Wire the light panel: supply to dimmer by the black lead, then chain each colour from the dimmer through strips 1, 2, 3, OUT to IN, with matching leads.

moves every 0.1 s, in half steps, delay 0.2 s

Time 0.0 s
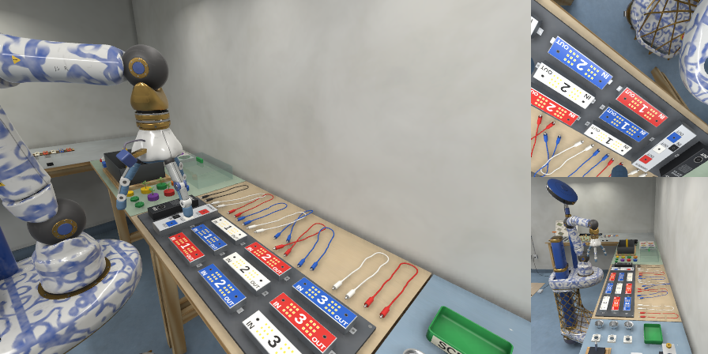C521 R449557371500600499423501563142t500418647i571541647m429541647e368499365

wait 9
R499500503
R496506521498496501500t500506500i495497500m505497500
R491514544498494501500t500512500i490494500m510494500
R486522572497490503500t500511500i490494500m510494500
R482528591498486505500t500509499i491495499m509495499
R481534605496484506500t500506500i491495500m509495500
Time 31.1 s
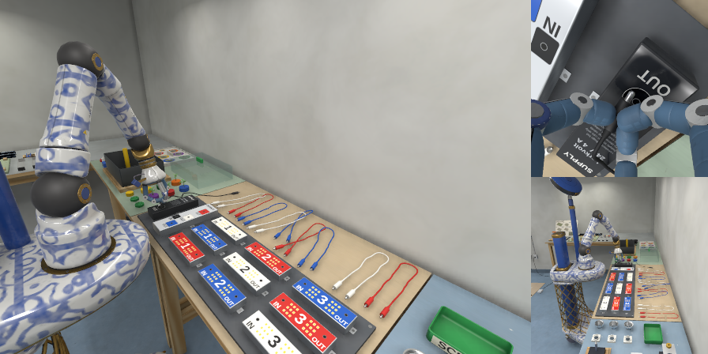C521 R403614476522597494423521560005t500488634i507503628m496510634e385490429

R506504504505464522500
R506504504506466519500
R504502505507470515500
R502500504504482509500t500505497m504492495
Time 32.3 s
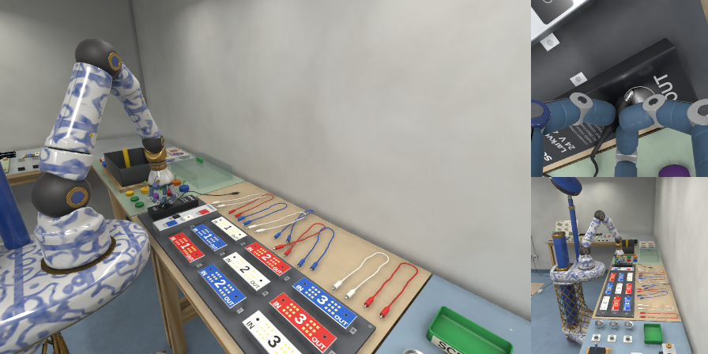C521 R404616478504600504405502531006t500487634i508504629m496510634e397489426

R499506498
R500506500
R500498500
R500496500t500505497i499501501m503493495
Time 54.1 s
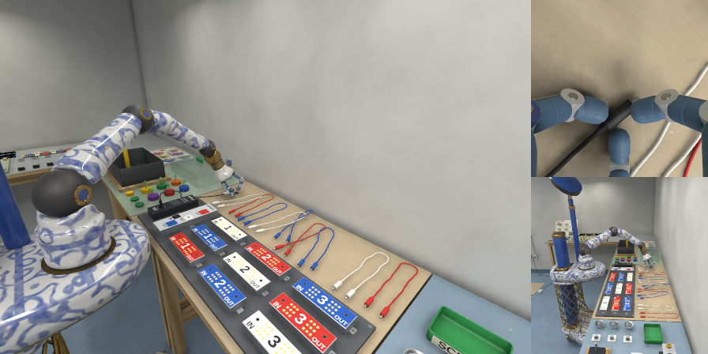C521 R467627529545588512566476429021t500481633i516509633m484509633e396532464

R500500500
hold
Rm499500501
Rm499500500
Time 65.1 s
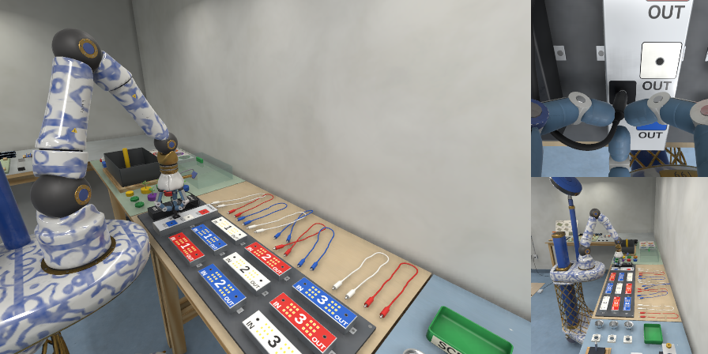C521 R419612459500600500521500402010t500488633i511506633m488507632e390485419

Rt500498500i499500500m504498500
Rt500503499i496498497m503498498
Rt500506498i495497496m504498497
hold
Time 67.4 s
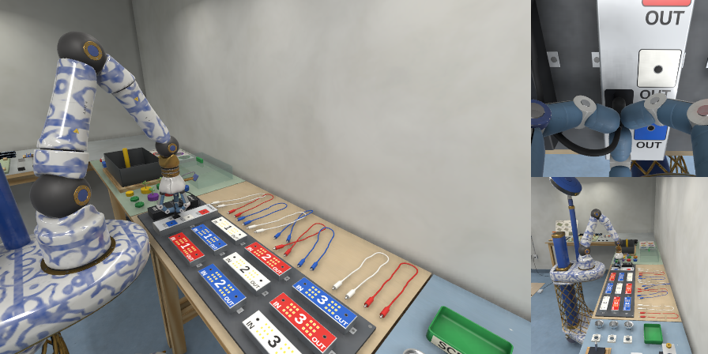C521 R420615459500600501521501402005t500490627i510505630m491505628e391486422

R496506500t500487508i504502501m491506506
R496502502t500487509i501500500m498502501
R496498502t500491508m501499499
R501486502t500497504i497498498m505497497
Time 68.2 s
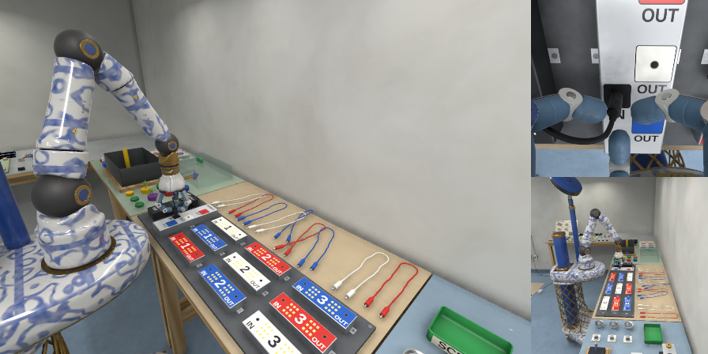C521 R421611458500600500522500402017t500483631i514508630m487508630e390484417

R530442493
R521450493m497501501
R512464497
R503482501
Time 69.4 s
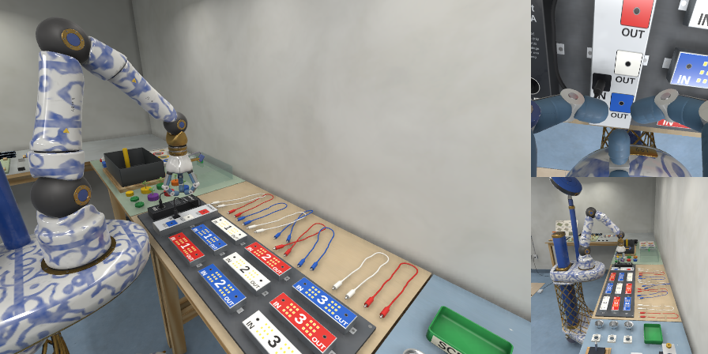C521 R429596459497600499544500410021t500481633i516509633m484509633e391482411

R519498542503410512500
R517496543505408515500
R518496545507408515500
R518496545507408516500
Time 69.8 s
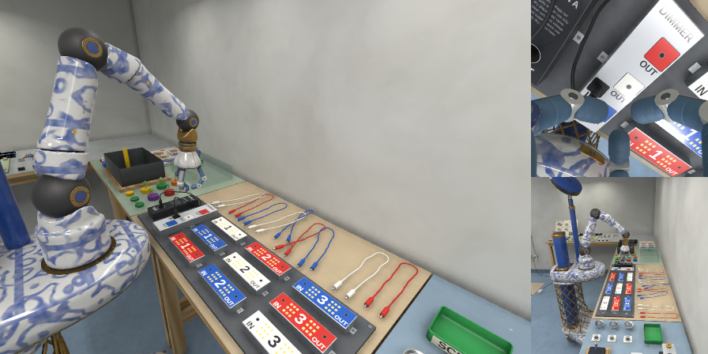C521 R432595469489599495592508461021t500481633i516509633m484509633e396486419

R517496543509408516500
R517496543512410517500
R517498543513410518500
R519502542515410519500
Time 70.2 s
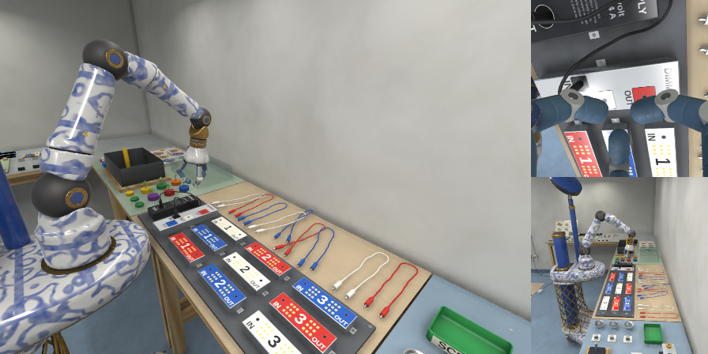C521 R436594477483598491597518517021t500481633i516509633m484509633e404491426

R518508540518410520500
R516518536518410520500
R517526534519412522500
R517530534521412523500
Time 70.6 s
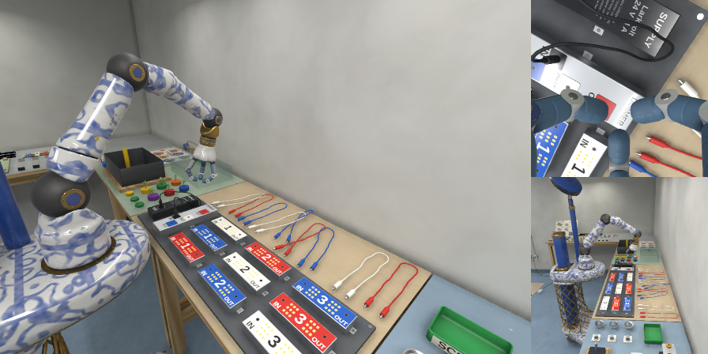C521 R439595485476596488563526573021t500481633i516509633m484509633e414499433

R518530531523414522500
R518528531525414522500
R517528532527414525500
R517530532529414526500
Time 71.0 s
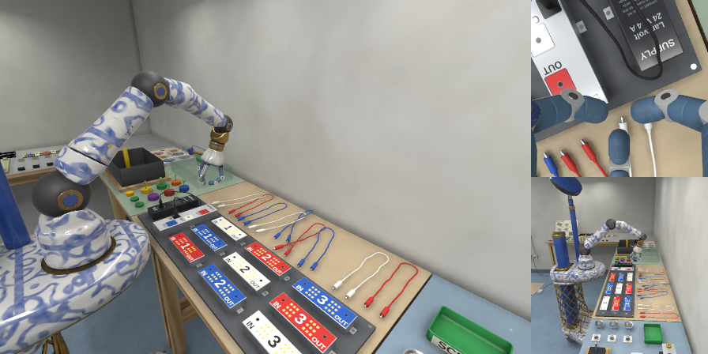C521 R443601491469594484504518598021t500481633i516509633m484509633e424510438

R518530531529416526500
R517528532531416525500
R517534532531420525500
R513552525527438521500
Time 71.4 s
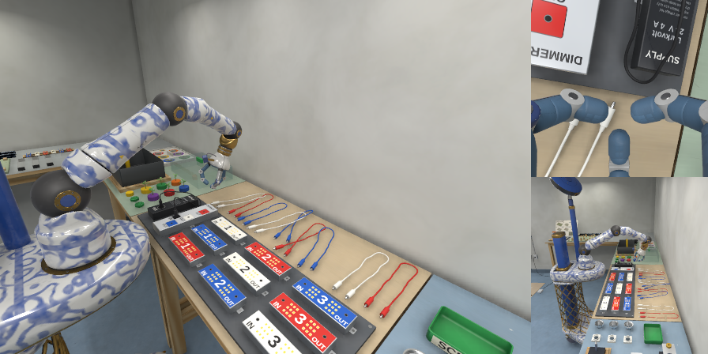C521 R446608498462590480444494583021t500481633i516509633m484509633e433525443

R510568517520456515500
R504566509510476508500
R502550504
R500528500
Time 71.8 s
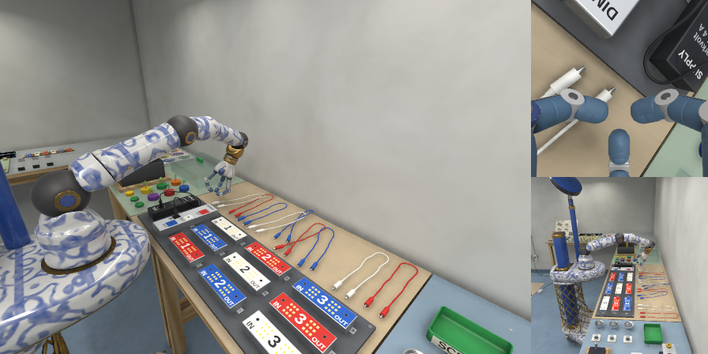C521 R448620502458588478422476557021t500481633i516509633m484509633e437540448

hold
hold
hold
R503506497
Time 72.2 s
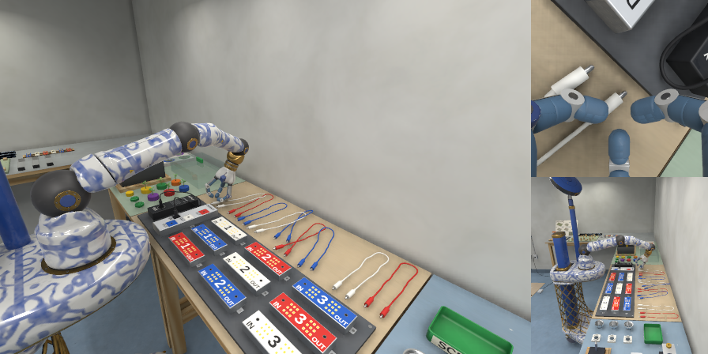C521 R448623502458588478421476557021t500481633i516509633m484509633e437542448

R506512495502500499500
R505516496
R501514502
R494510511
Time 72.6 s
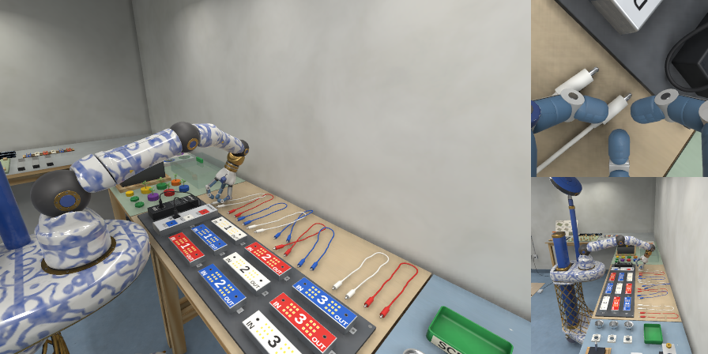C521 R449626501458588479421476557021t500481633i516509633m484509633e438543448

R490508518
R488506521500506500500
R488502521500510500500
R494496511500508500500
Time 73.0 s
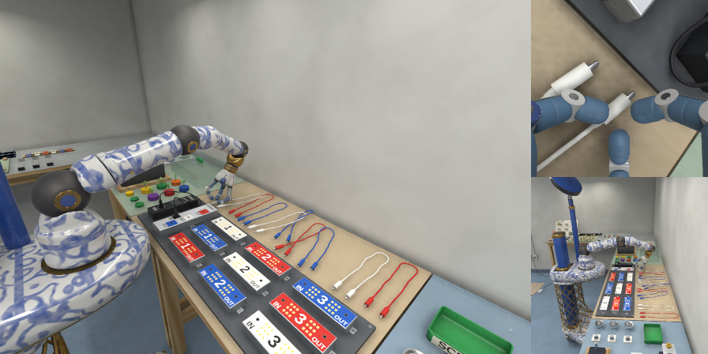C521 R447627505458588479422477558021t500482633i516509633m484509633e436546450

R500492500500504500500
R503490497
R501492497
hold
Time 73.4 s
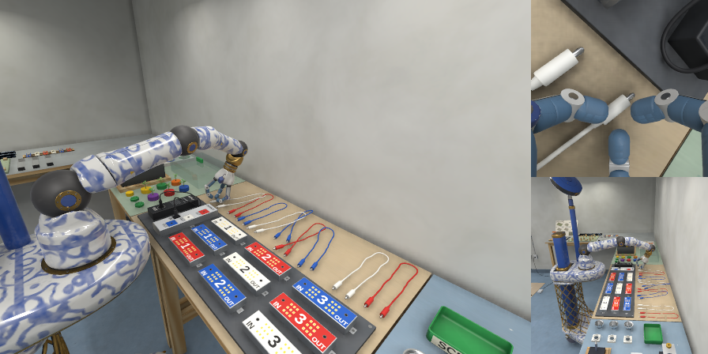C521 R447626506458589481424477561021t500481633i516509633m484509633e436545450

R499496498
hold
hold
R500502500
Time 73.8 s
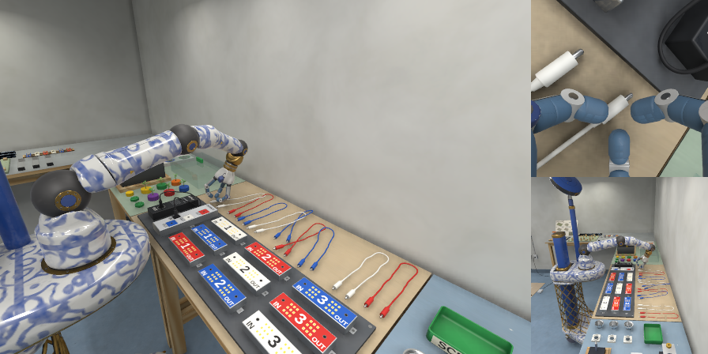C521 R447625506458589481424477561021t500481633i516509633m484509633e436544449

R502504499500504500500
R503508497498506501500
R503510497
R501510497500502500500
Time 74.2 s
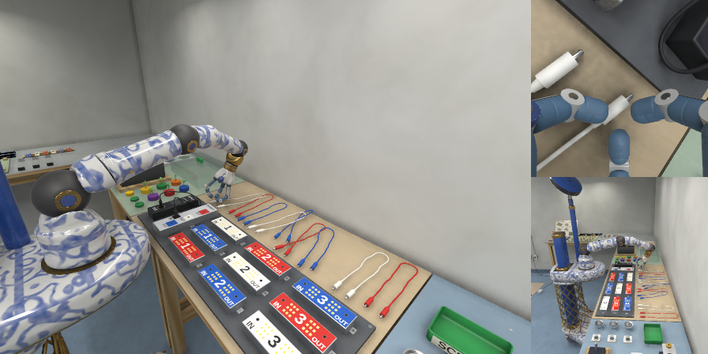C521 R447626505457588482426477563021t500481633i516509633m484509633e437545449

R500510500
R502510499
R502512499
R499510498
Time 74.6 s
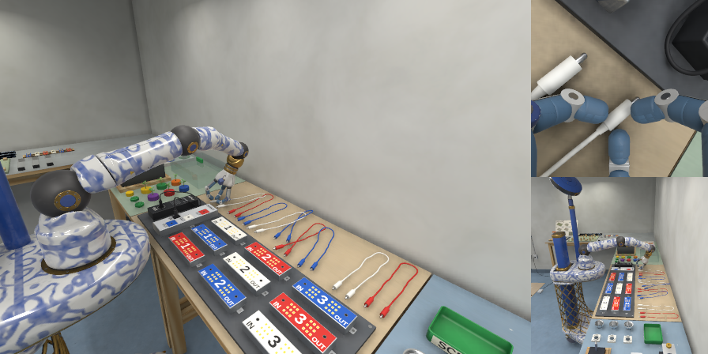C521 R447628505457588482426477563021t500481633i516509633m484509633e437546449

R500498500
hold
hold
R499500498
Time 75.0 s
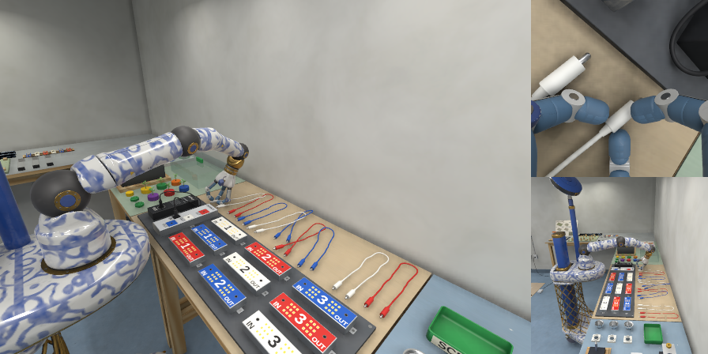C521 R447628505457588482426477563021t500482633i516509633m484509632e437546449

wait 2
R500506500
R500512500
R498512501
R498512501t500498501
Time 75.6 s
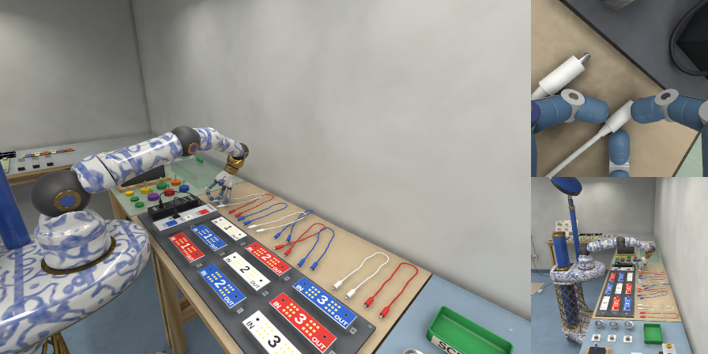C521 R447629505457588482426477563021t500482632i516509633m484509632e437547449

hold
Rt500498502
Rm499500502
Rt500501502i498498500m501499502
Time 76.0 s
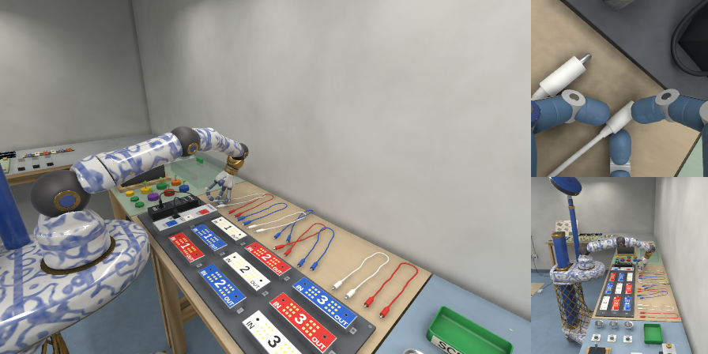C521 R447629505457589482426477564020t500482631i516510633m485509632e437546449

Rt500504501i496497500m503498501
R497514499m503497501
Rt500504501i495497500m499499500
R499516498t500504501
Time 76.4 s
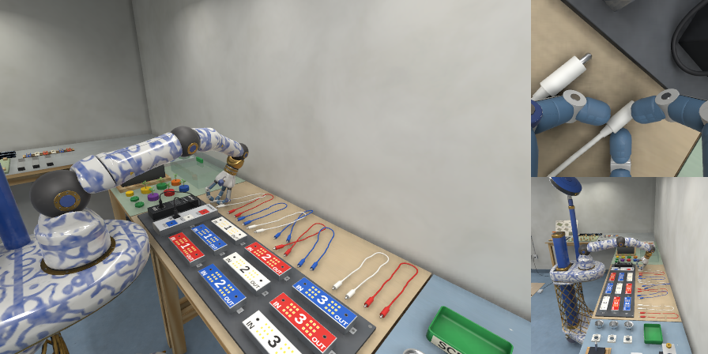C521 R447629505457589482426477564017t500485632i516510633m487509632e437546449

hold
Rt500499500i498499500m501499500
Rt500501498i495496497m505496498
Rt500504496i492494495m508494495
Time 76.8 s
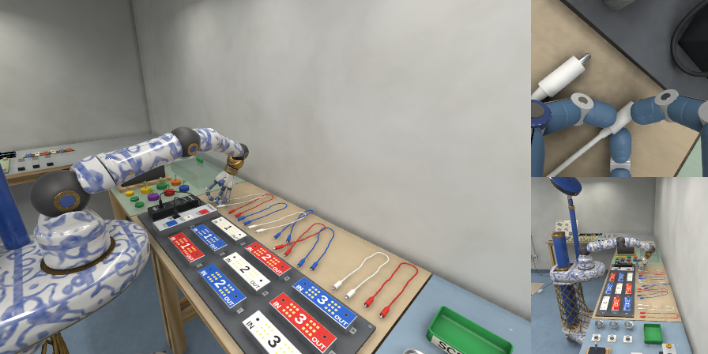C521 R447629505457588482426477563015t500489632i516510632m486509632e437547449

Ri491494495m508494495
hold
Rt500505497
R498514501i499499501
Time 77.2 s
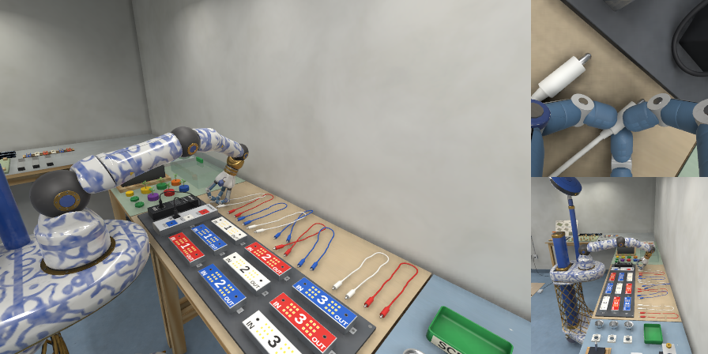C521 R447629505457589482426477564007t500489631i508504626m488509631e437547449

Ri500500503
Ri499500502
hold
hold
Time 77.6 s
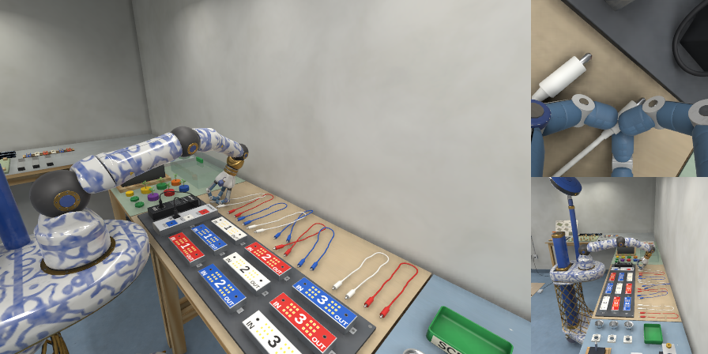C521 R447629505458589483426477564006t500489631i507504626m489510631e437546449

R498504501t500504498i500500503
R498492501t500503498i501501503m506494496
R497480499m505494496
R499472498t500503498i502502503m504495497
R502468499t500502499i503502503m503496498
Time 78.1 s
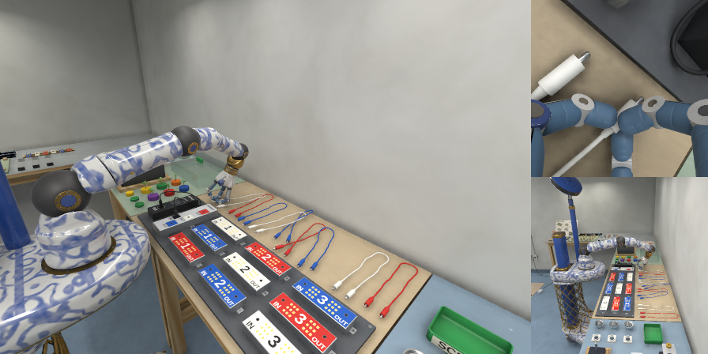C521 R447628505457589482426477564007t500489632i508504627m489509632e437545449

R503470501t500502498i502501502
R500482500i501500500m502497498
R499494498t500502498
hold
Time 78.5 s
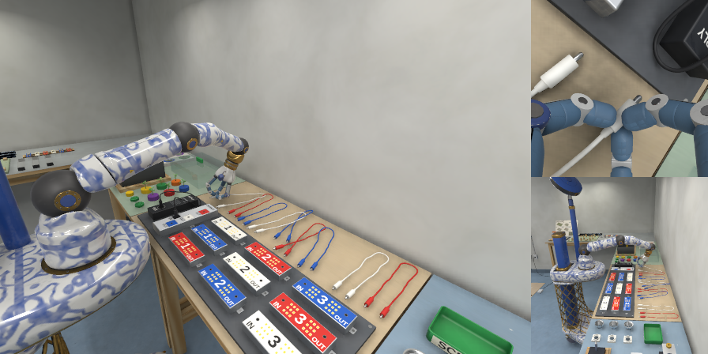C521 R447622505457588482426477563009t500488632i510505629m489509632e437542448

hold
R509476500508496494500
R521450502517492488500
R533420500526488480500i499499499m502498498
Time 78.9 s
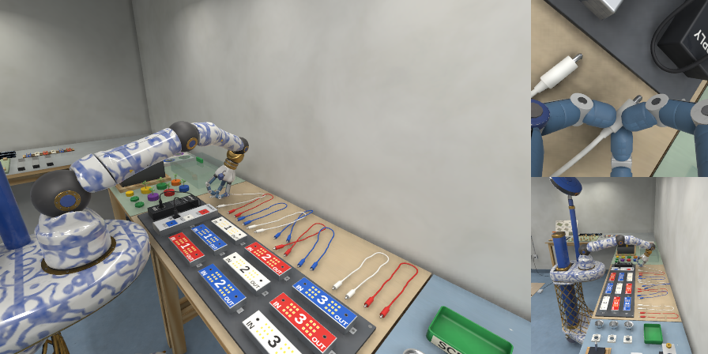C521 R448621505458589483425477562009t500488632i510505629m489509632e437540448

R543402503532484474500
R549388502534482469500
R551384501535482467500
R552382503535480465500
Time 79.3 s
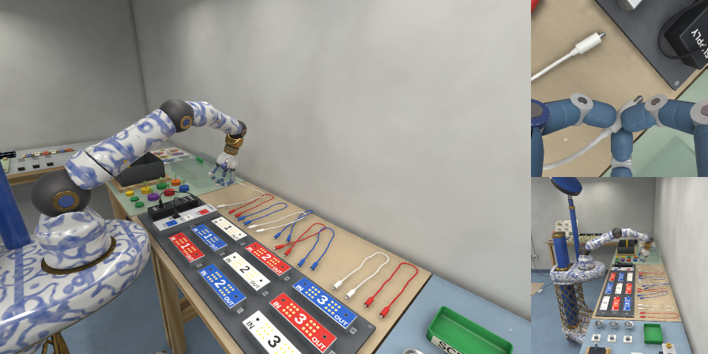C521 R457602506475597500415478549008t500488632i509505628m488509632e435519437

R554380502536480462500
R556382503533480461500t500502499m503498499
R558384502532480459500
R562386505529480458500
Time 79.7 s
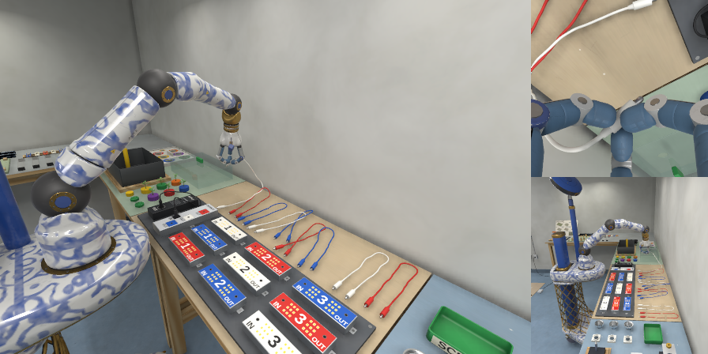C521 R469577507500598522406492532008t500488632i509505628m488509632e429502424

R561388503529482456500t500503499i499499500
R561388503526482455500i498499499m503498498
R556388503523484459500t500504498i498498499m504497498
R541384503517488470500m504496497
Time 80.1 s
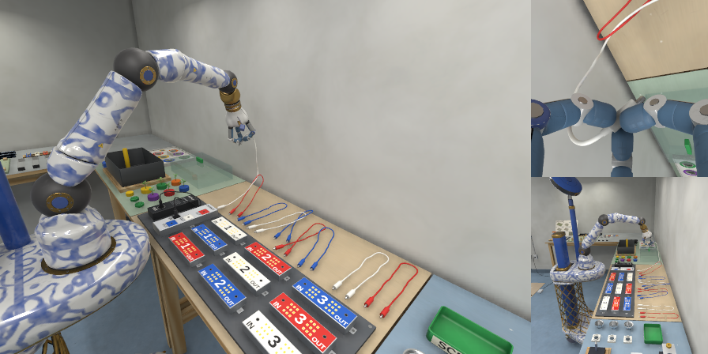C521 R482553509524587542403517519007t500489632i508504627m489509632e423493414

R523382503511494482500t500504497i498499500m505496497
R503392503505498491500t500505497m505495497
R485412507
R467434510
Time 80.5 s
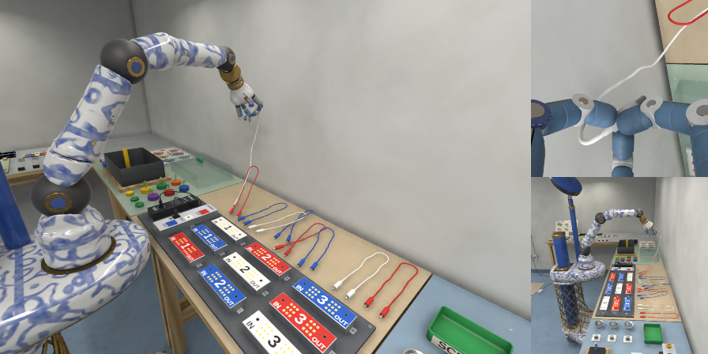C521 R487527509534579551406530515005t500489633i506503626m490510633e420491411

R450452511
R438470513
R432488515
R429498517i501500502m504495497
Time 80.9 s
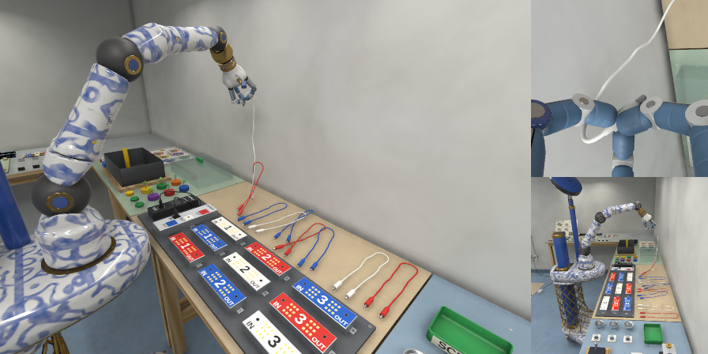C521 R479518511534579551406530515005t500489633i506503626m490510633e416489412

R427500518t500504498m502495498
R426500516
R427502518m503495497
R430512516
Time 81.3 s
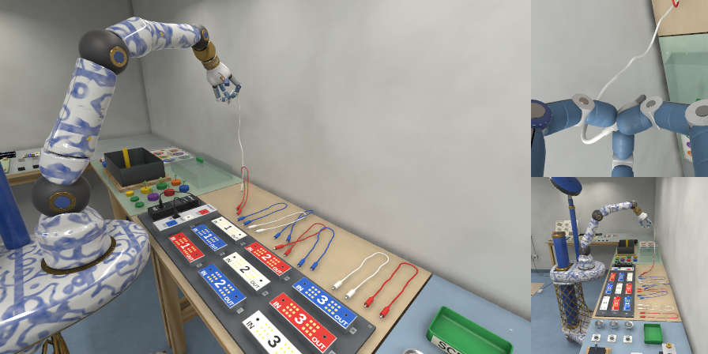C521 R463518515534579551406531515006t500489633i506503627m489509634e408486411

R438528513
R453548508
R468566501501496502500
R486588489503492501500
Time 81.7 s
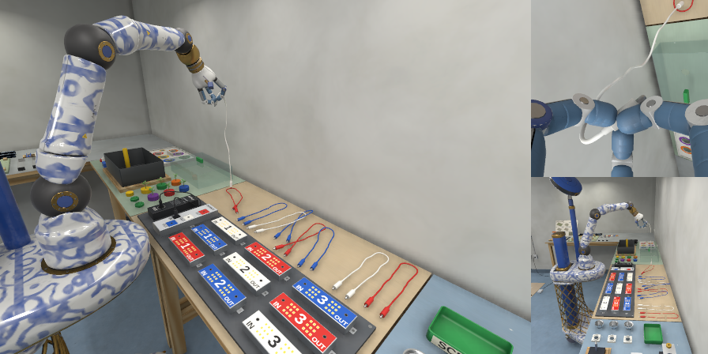C521 R451524518534579552406531516006t500489633i507503627m489509634e403484410

R499604474505490502500
R511612456507488501500t500505496m504494496
R517612440508484503500m505494495
R520610432510484502500t500506496i499500500m505493495
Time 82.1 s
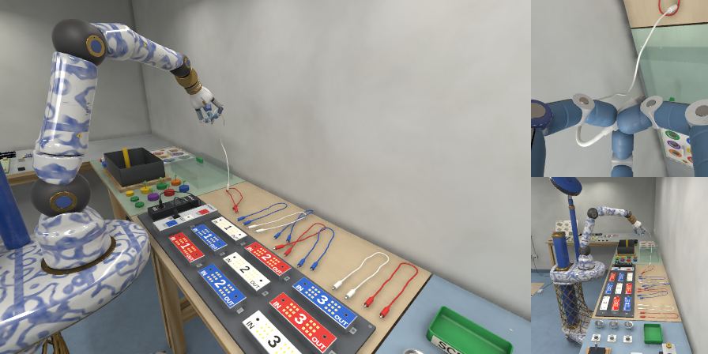C521 R449544514530577556405529510006t500489633i507503627m489509634e401482404

R520610427510484502500
R519606426509484500500
R523604419506486499500t500505497i500500501m504494496
R528588406504490500500i501500501e599530414
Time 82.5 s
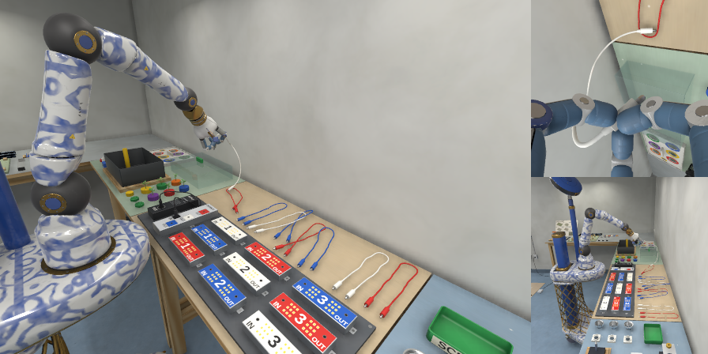C521 R452567500521573565404528500005t500489633i506503627m489509633e406482397

R529572395504494500500t500505496
R529562390504496500500
R529564388503496501500t500504497i501500502m503495497
R527570395501496502500
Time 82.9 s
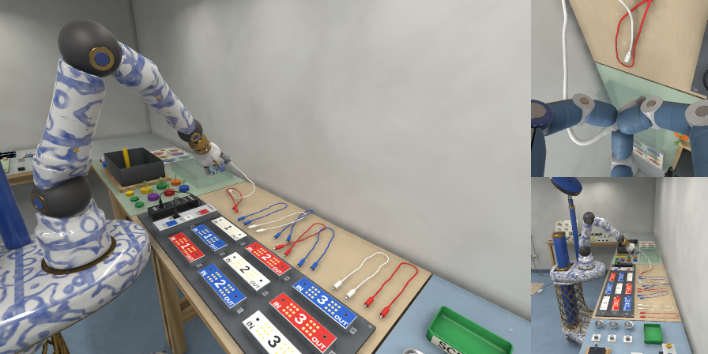C521 R458584479518571568404528496006t500489633i507503627m489509634e424489377

R526578403500496500500
R518588428500498500500i501500501e549554454
R510592458
R503580483t500505496i499500500m505494496
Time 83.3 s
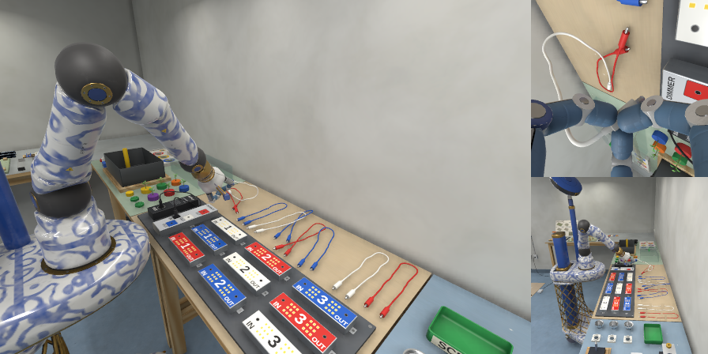C521 R463600459516570569404528494006t500489633i507503628m489509634e435500360

R502556495i499500499m505493495
R499528498t500506496m506493495
Rt500505497m505494496
Rt500504497i501500501m503495497
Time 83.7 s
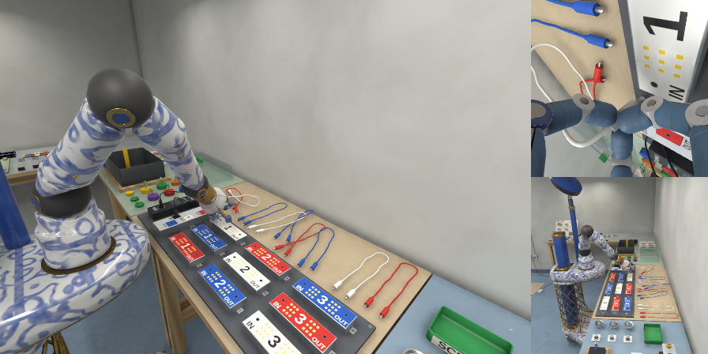C521 R463613457516570569404528494006t500489633i507503627m489509633e442506363

hold
hold
hold
hold
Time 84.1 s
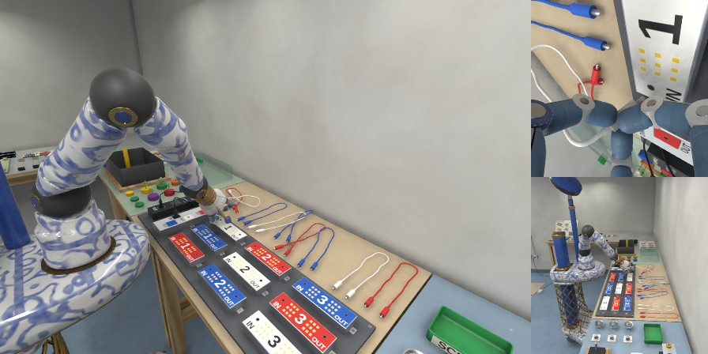C521 R463613457516571569404528494006t500489633i507503628m489509634e442506363

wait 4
R501510502498510495500
R501518502494518487500
R501516502495514489500
R500510500t500505496m505494496
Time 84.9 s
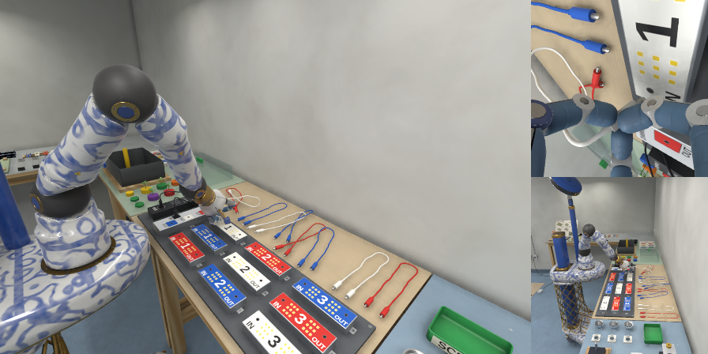C521 R463615458523571567405531499006t500489633i507503628m489509634e441502371

R500508500t500504497
R497508508m504495497
R497506508
R498506505498500501500
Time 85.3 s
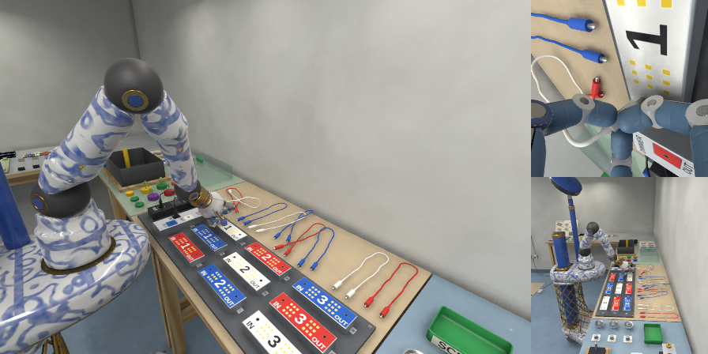C521 R463617458526571566406533501006t500489633i507503628m489509634e442502376

R498506501495500502500
R498506501490500502500
R498506496486500504500t500505496m506495495
R498506496484500507500t500506496i500500501
